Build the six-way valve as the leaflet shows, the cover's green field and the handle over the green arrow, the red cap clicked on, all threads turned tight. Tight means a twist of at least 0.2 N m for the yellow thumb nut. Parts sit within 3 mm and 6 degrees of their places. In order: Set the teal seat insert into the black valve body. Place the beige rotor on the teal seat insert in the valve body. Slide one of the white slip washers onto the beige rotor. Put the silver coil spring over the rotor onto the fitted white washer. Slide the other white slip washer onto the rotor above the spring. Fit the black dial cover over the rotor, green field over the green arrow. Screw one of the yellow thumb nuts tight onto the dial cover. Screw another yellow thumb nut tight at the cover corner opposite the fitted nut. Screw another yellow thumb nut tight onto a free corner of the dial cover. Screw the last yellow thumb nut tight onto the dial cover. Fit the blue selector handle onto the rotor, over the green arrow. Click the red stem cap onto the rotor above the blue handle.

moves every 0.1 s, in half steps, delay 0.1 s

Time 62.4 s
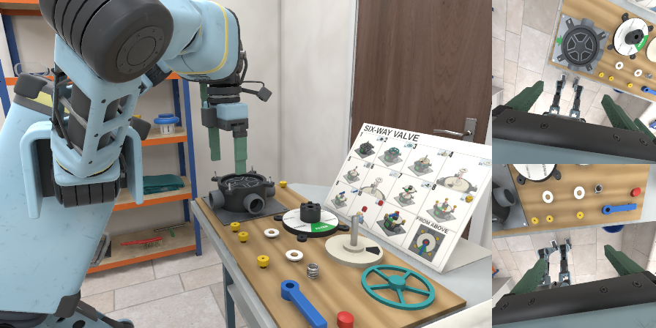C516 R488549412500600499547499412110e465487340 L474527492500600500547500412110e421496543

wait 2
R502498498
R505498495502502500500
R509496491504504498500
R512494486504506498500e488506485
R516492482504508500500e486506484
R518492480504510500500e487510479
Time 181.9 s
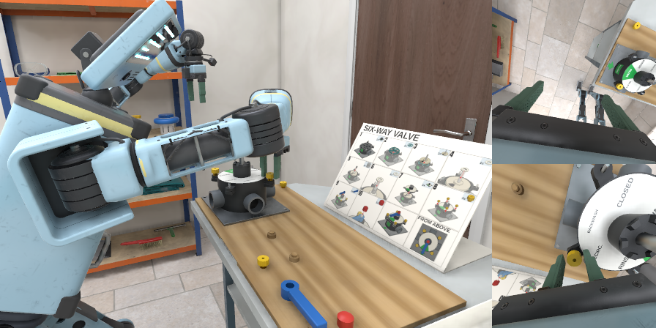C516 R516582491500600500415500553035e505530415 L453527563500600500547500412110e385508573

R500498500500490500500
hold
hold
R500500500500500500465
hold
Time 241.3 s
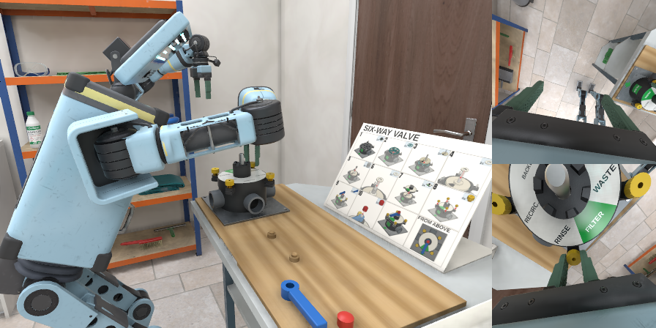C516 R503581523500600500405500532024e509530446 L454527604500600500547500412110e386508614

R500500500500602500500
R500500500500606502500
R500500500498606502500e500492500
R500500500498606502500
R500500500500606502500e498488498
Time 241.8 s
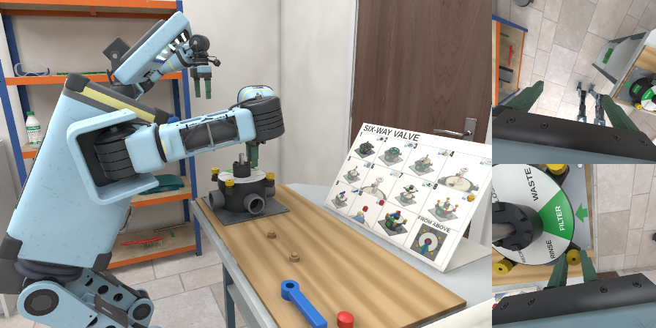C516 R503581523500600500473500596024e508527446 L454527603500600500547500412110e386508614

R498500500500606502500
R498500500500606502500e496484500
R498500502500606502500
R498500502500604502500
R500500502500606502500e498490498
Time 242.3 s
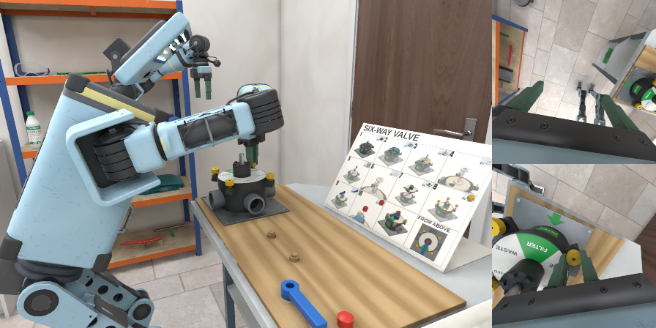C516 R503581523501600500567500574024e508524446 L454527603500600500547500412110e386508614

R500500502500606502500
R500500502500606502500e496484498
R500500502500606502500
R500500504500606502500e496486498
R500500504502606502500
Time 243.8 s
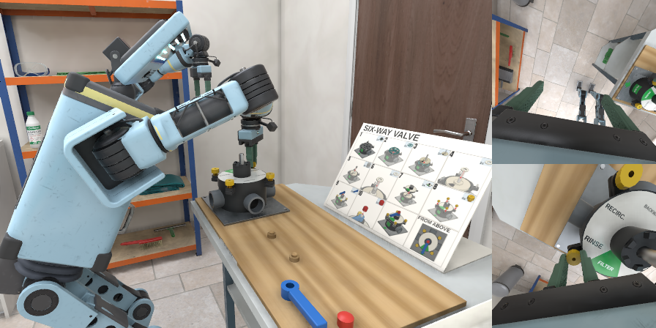C516 R503581523500600500443500418024e502510447 L454527604500600500547500412110e386508614

R502500500500598500500e489478505
R502500500500562500500
hold
hold
hold
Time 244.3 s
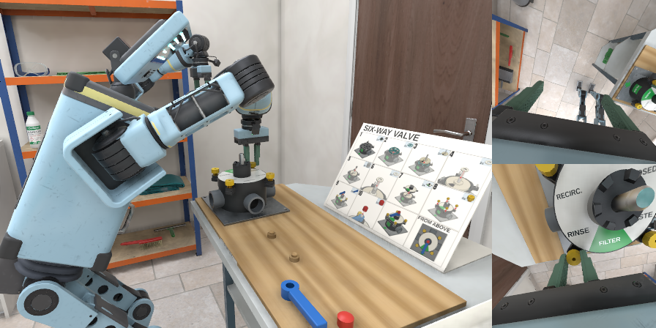C516 R503581523500600500407500462024e501507448 L454527604500600500547500412110e386508614

R502500500500500500511
hold
hold
hold
R498500500500476500500
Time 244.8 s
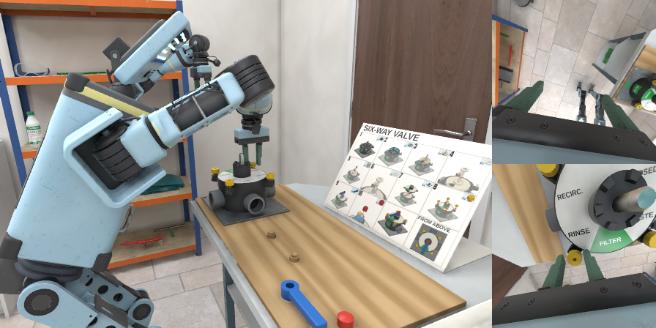C516 R503581523500600500407500462035e501507448 L454527604500600500547500412110e386508614

R498500500500432500500
R500500500500404500500e509518495
R500500500500396500500
R500500500500394498500
R500500500500392498500e510522497
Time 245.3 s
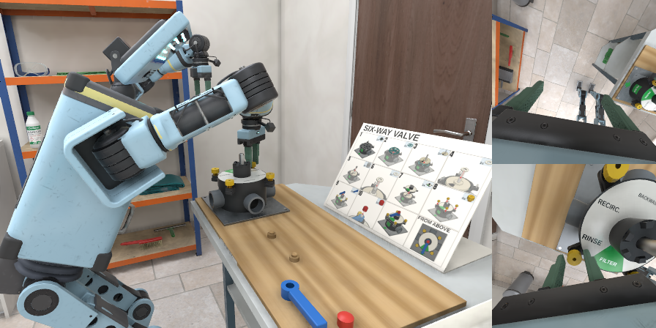C516 R503581523500600500466500406035e504512447 L454527604500600500547500412110e386508614

R500500500500394500500
R500500500500394500500e506514497
R500502500500394500500
R500500500500394500500
R500500500500394500500e506516497
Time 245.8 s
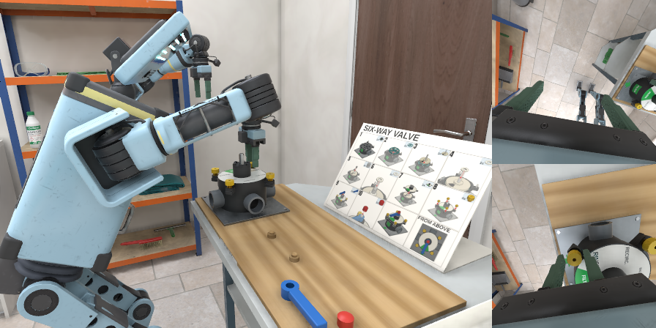C516 R503581523500600500553500415035e505516446 L454527604500600500547500412110e386508614

R500500500502394498500
R498500500502394498500e504512500
R500502500500394500500
R500500500500394500500
R500500500500394498500e504514500
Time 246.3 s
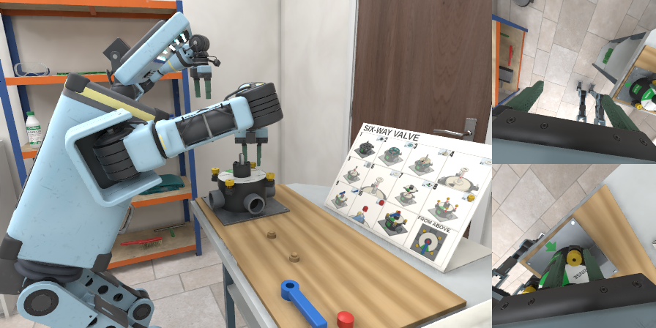C516 R503581523500600500599500510035e507522446 L454527604500600500547500412110e386508614

R500500500500394498500
R500500500500394500500e502508500
R500502500500394500500
R500500500502394498500
R500500500502394498500e502510502
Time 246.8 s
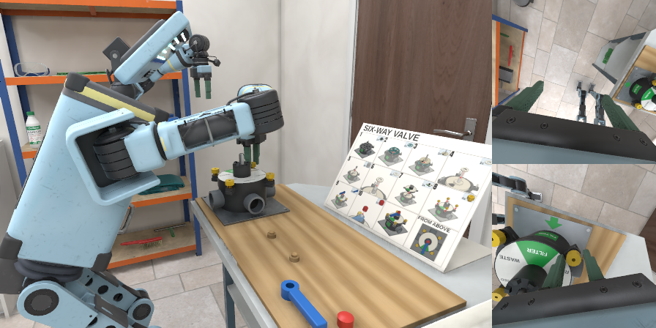C516 R503581523500600500545500590035e508526446 L454527604500600500547500412110e386508614

R500500500500394500500
R500500502500394500500e502510500
R500502500500394498500
R500500500502394498500e502508500
R500500500502392500500
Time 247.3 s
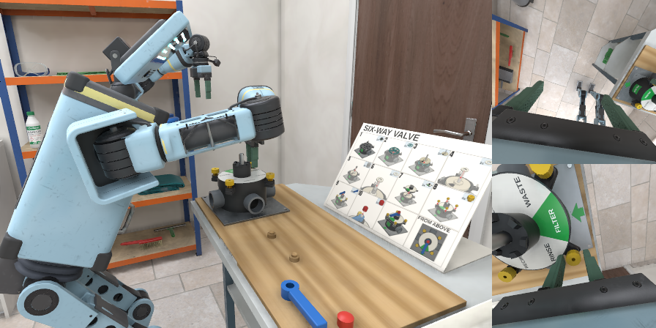C516 R503581523500600500457500590035e508528446 L454527604500600500547500412110e386508614

R500500500500394500500e502510498
R500500500500394498500
R500500500500418498500
R500502500500460500500e500502502
hold
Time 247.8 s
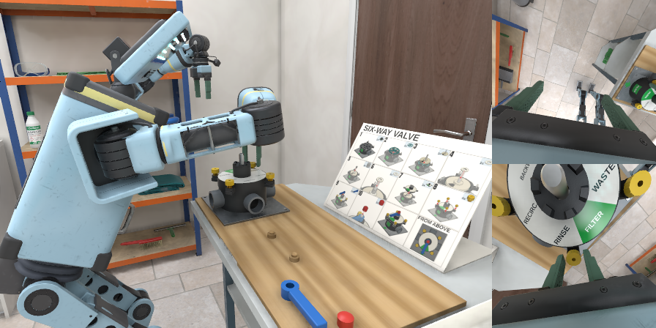C516 R503581523500600500403500525035e509531446 L454527604500600500547500412110e386508614

hold
hold
R500500500500502500465
hold
R500500500500500500500
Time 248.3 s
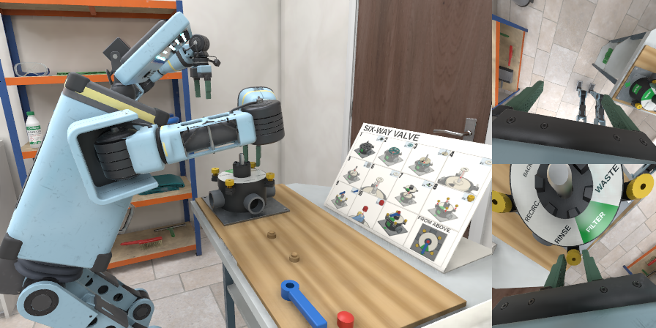C516 R503581523500600500403500524024e509531446 L454527604500600500547500412110e386508614

hold
R500500500500524500500
R500500500500566500500e500494496
R500500500500596502500
R500500500500604502500e498486500
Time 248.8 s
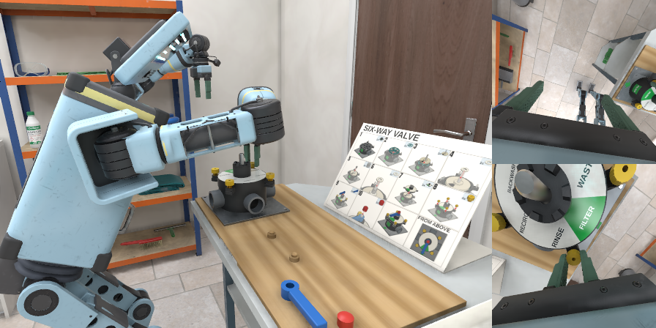C516 R503581523501600500422500562024e509530446 L454527603500600500547500412110e386508614

R498500500500606502500
R498500500500608502500
R498500500500606502500e500492500
R498500502500606502500
R498500502500606504500e496488498
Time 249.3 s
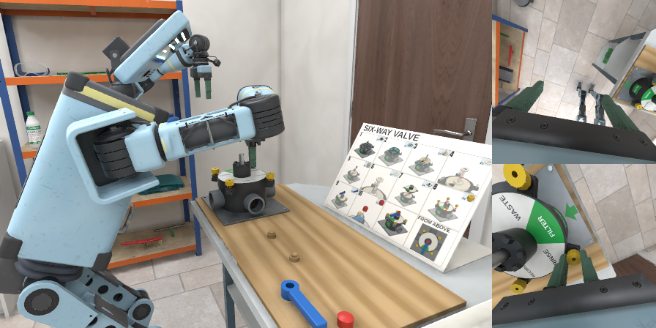C516 R503581523501600500501500600024e508527446 L454527603500600500547500412110e386507614

R498500502500606504500
R498500502500606502500
R498500502500606502500e496484502
R498500504500606502500
R498500504500608502500
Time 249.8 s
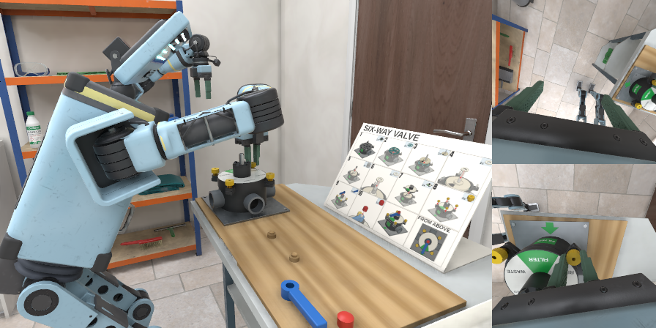C516 R503581522501600500585500552024e508524446 L454527603501600500547500412110e386508614

R498500504500606502500e496486498
R498500504500606502500
R500500504502606502500
R501500506502606502500e496486498
R501500506502606502500
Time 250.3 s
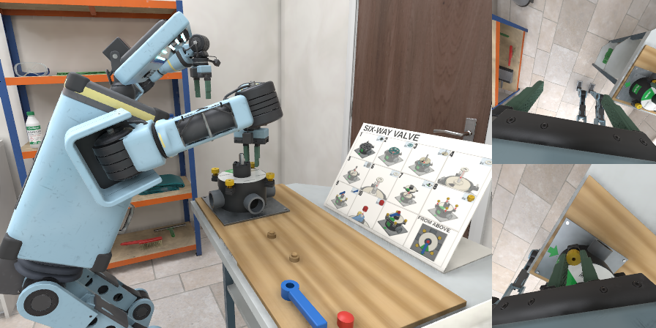C516 R503582522501600499585499447024e506519446 L454527603500600500547500412110e386508614

R501500506502606502500e494482501
R500500504502608502500
R502500504502608502500
R502500504502606502500e492480501
R502500504502606502500
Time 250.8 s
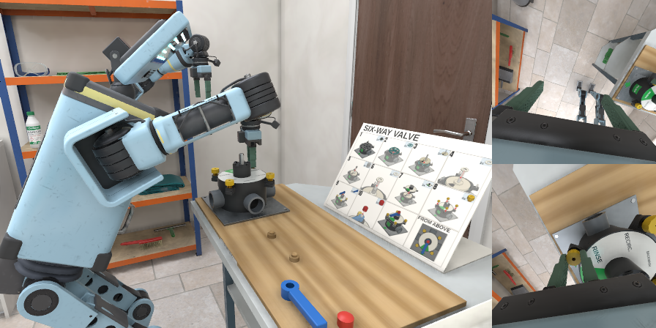C516 R503582523501600499500499400024e504514447 L454527603500600500547500412110e386508614

R502500504502606502500
R502500504502606502500e492480499
R502500502502608502500
R502500502500608500500
R502500502500582500500e490482503
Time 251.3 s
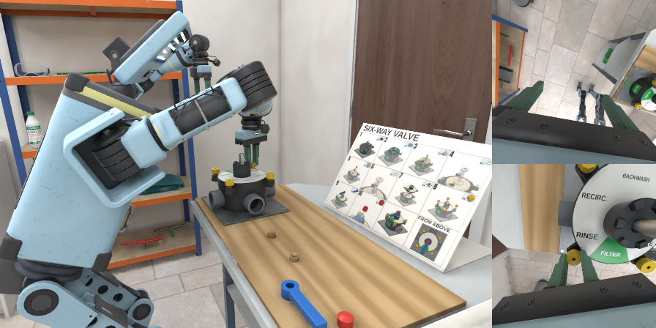C516 R503582523500600500421500439024e502510447 L454527603500600500547500412110e386508614

R500500502500538500500
R500500502500510500500
hold
hold
R500500500500498500511
hold
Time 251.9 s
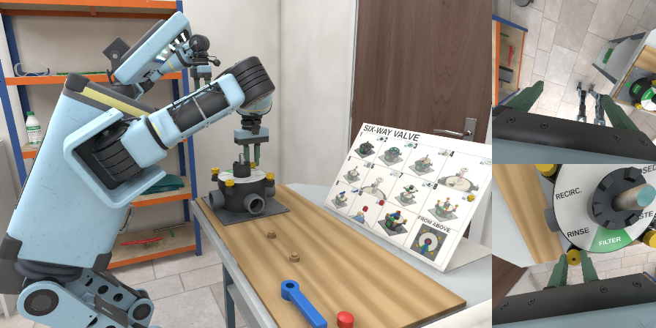C516 R503582523500600500407500463024e501508448 L454527603500600500547500412110e386508614

hold
hold
R500500500500476500500
R500500500500434500500
R502500500500404500500e509518495
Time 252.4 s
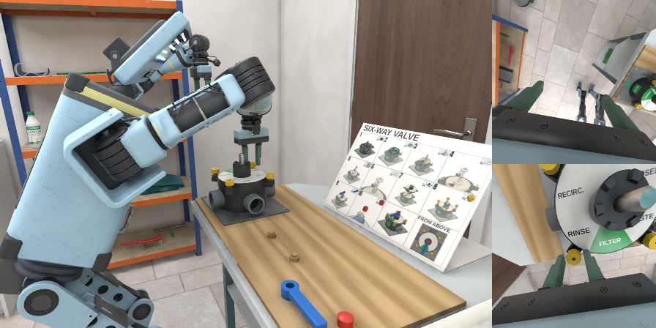C516 R503582523500600500410500456035e501508448 L454527604500600500547500412110e386508614

R502500500500394500500
R500500500502394500500
R500502500502394498500e509520495
R500500500500394498500
R500500500500394498500e506514497
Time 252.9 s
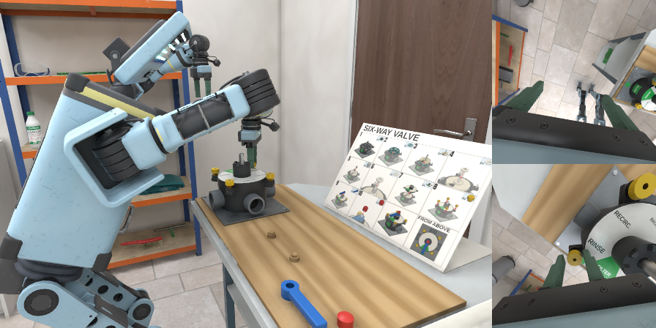C516 R503582523500600500496500400035e505515446 L454527603500600500547500412110e386508614

R500502500500394500500
R500500500500394500500
R500500500500394498500e504514502
R500500500500394498500
R498500500500394500500e504512498
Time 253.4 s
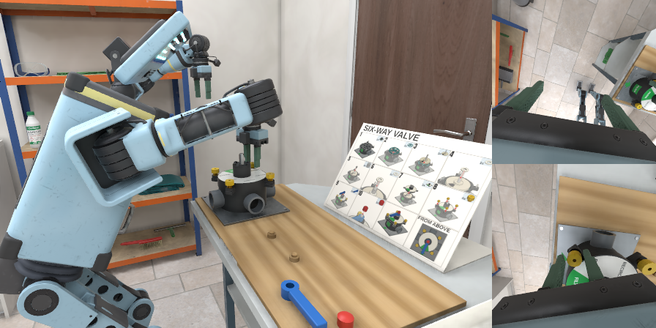C516 R503582523500600500582500443035e506520446 L454527604500600500547500412110e386508614

R500500500500394500500
R502500500500394498500
R500502500500394498500e504516502
R500500500500394500500
R500500500502394500500e502506500
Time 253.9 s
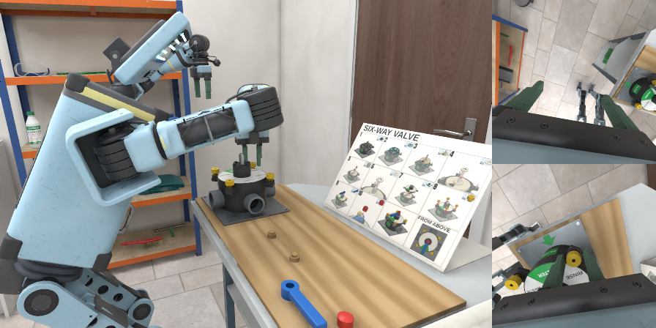C516 R503582523500600500595500530035e507523446 L454527603500600500547500412110e386508614

R500502500502394500500
R500498500500394498500
R500500500500394498500e502512502
R500500500500394500500
R500500500500394500500e502510500
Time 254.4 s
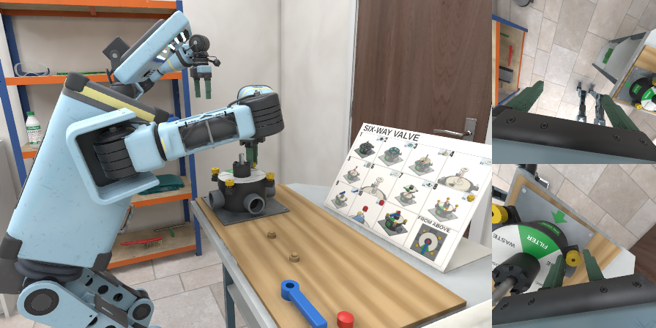C516 R503582523500600500516500599035e508527446 L454527604500600500547500412110e386508614

R500502500502394498500
R500500500502394498500e502508500
R500500500500394500500
R500500500500394500500e500504502
R500500500500394498500
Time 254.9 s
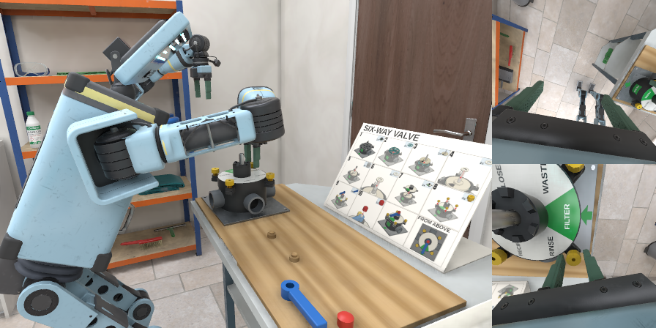C516 R503582523500600500425500566035e509530446 L454527604500600500547500412110e386508614

R500500500502418498500
R500502500500460500500
hold
hold
hold
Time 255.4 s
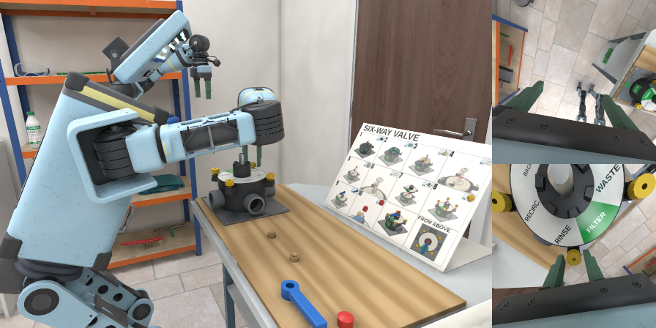C516 R503582523500600500403500524035e509531446 L454527604500600500547500412110e386507614

R500500500500500500465
hold
hold
R500500500
R500500500500524500500
R500500500500568500500e500492496
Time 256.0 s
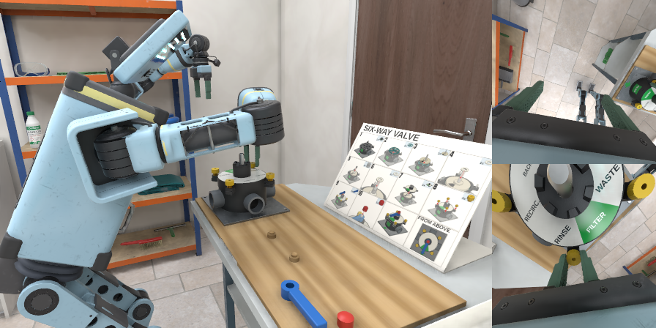C516 R503582523500600500403500524024e509531446 L454527604500600500547500412110e386507614

R500500500500596502500
R500500500500604502500
R498500500500606502500e500486498
R498500500500606502500
R498500500500606502500
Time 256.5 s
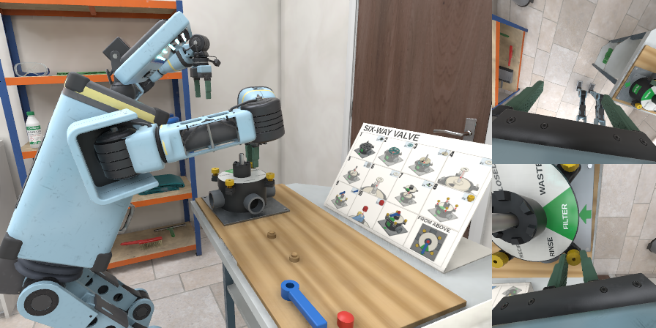C516 R503582523501600500452500588024e508528446 L454527603500600500547500412110e386508614

R498500500500606502500e498490498
R498500502500606502500
R498500502500606504500
R498500502502606504500e498488498
R498500504502606502500
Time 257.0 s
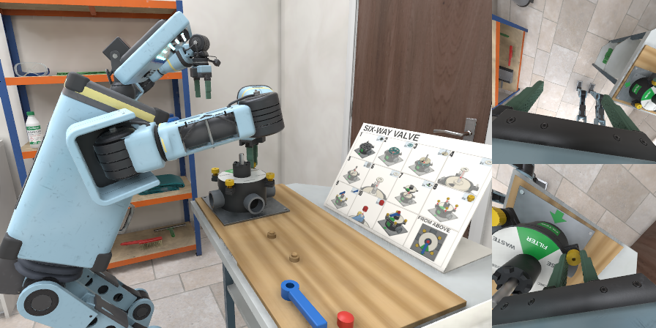C516 R503582523500600500557500582024e508525446 L454527603500600500547500412110e386508614

R498500504500606502500
R498500504500606502500e496484498
R498500504500606502500
R498500504500606502500
R500500504500606502500
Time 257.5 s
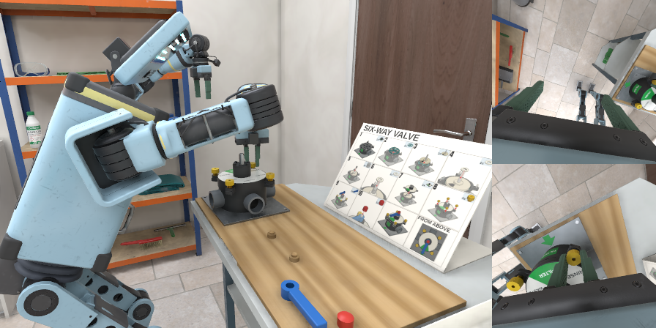C516 R503582522501600500600499505024e507522446 L454527603500600500547500412110e386508614

R501500506500606502500e494482501
R501500506502606502500
R501500506502606502500
R502500504502606502500e494482501
R502500504502606502500
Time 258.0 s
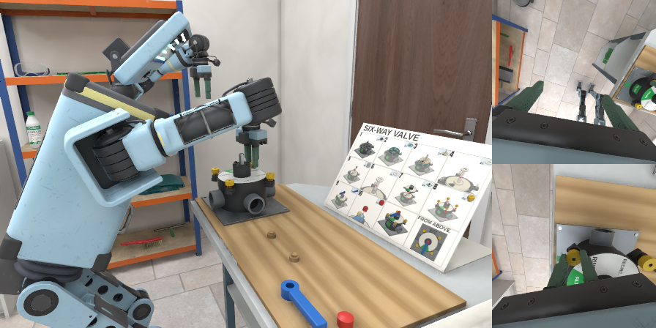C516 R503582523501600499558499419024e506518446 L454527603500600500547500412110e386508614

R502500504502608502500
R502500504502608502500e494484501
R502500504502582502500
R502500502500542500500
hold
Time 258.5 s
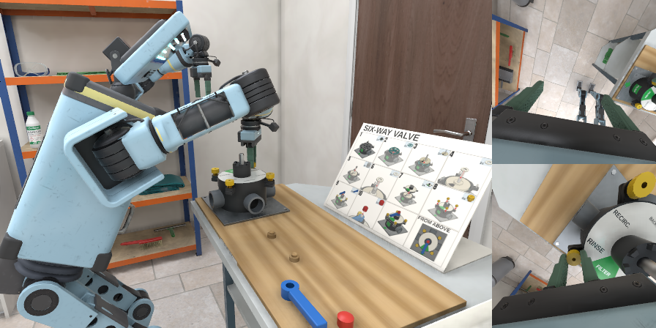C516 R503582523500600500468500405024e504513447 L454527603500600500547500412110e386508614

hold
R502500502502504500530
hold
R500500502500502500500
hold
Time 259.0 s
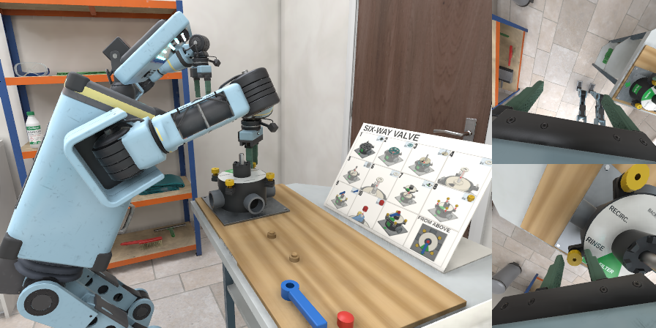C516 R503582523500600500465500406053e504513447 L454527604500600500547500412110e386508614

R500496500
R500474498500502500500
R501448490500504500500
R502430468500508500500e492464465
R505424441500514500500e490456435
